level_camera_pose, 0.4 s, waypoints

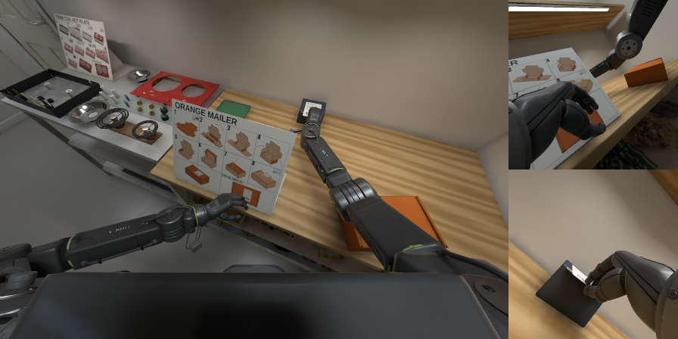R 264 516 646, 25 67 70, 22 -74 63, 2, tips 13 32 104, 18 45 106, 3 47 105, -10 44 103, -24 43 92. L -41 528 191, 66 75 7, -57 55 -61, 26, tips 13 -20 104, 17 -58 105, 3 -58 105, -10 -59 102, -23 -61 91. Base. Head 0 56. Camera 1456, 0 83 56, 100 0 0
R566629412525567570522426563002t500500500i500500500m500500500r500500500l500500500 L490632298566575507443555439026t500500500i500500500m500500500r500500500l500500500 B500500500 E500500

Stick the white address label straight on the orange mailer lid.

R566616412525567570522426563000t501512496i499493497m500497499r500496498l500499500 Lm500500501
